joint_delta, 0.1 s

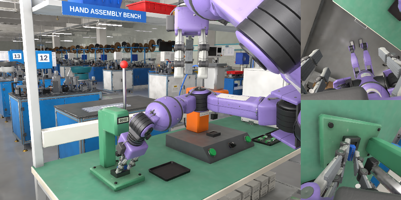R joints 113 65 -80 94 58 -90 13, 731 -252 874, 37 -43 -82, 57 -59 57, 16. L joints 159 61 -74 88 -52 115 -108, 485 54 1265, 0 0 -100, 0 -100 0, 128. Torso joints 322. Camera 513 720 1318, 11 -98 -17, -99 -11 0

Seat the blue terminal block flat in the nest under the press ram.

R500500500496500502497485
